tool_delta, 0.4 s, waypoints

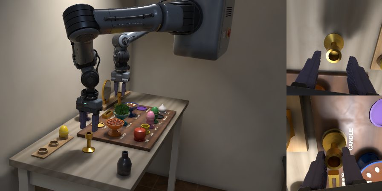R -94 526 1707, 0 100 0, 98 0 -18, 29. L -186 529 1224, 0 100 0, -90 0 43, 47. Base. Camera 634, 2 30 95, 100 -7 0

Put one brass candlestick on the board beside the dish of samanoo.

R500500511500500500495 L500500522500500500500 B500500500
